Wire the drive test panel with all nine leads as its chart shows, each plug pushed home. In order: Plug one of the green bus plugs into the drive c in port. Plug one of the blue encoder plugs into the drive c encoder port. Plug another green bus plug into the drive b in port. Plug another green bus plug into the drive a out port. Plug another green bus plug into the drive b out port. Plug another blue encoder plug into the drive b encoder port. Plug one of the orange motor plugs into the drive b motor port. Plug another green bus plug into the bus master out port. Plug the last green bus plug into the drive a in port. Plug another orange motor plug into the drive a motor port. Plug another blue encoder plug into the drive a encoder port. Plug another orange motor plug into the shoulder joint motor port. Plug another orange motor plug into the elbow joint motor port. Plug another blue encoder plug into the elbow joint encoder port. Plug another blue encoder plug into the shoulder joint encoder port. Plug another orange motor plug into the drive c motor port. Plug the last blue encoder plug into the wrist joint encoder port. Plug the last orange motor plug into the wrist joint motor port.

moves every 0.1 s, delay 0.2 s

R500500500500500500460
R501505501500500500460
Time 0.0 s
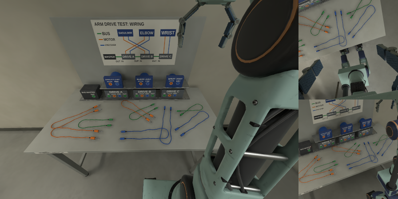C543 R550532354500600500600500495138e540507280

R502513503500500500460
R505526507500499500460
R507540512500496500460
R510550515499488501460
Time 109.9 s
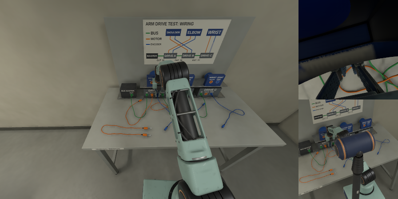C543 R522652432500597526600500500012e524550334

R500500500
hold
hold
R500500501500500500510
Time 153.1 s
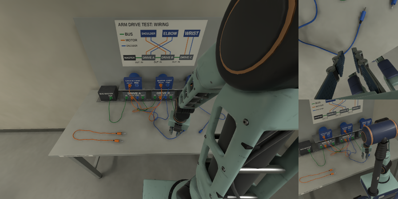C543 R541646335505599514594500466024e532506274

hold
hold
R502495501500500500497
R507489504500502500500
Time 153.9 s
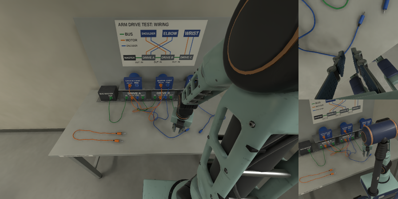C543 R547643338507599514590500456021e533506273

R537516520506530495500
R532519518506524496500
R521519512504515497500
R510514505
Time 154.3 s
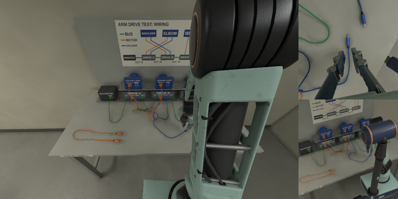C543 R564648347520597515562499421021e527510285

R504508501501501499500
hold
hold
hold
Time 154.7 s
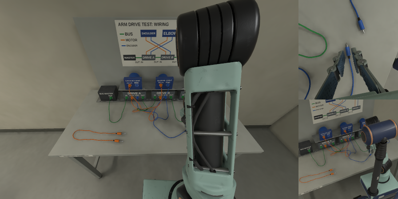C543 R568653349524596515555500416021e525514295

R499510501500504500500
R498518503500507500500
R498518503500505500500
R499513501
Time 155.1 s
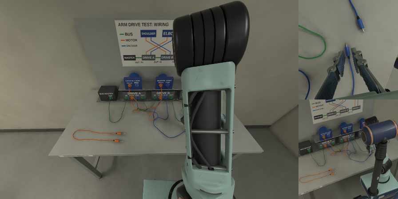C543 R568656349524596514551500414021e524515297

R500509500
R500507500500500500479
R499505499
R499504500
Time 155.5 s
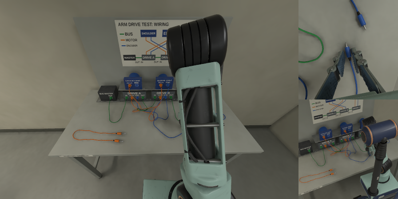C543 R568661350525596514549500413021e523519303

hold
hold
R500494500
R499483499
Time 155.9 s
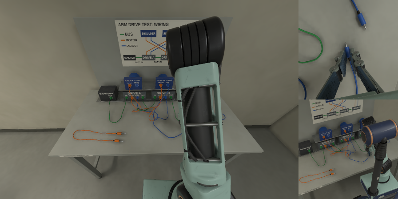C543 R567662350525596514549500413012e523519304

R495466499
R489454499
R480448500500498500500
R471449502499496500500
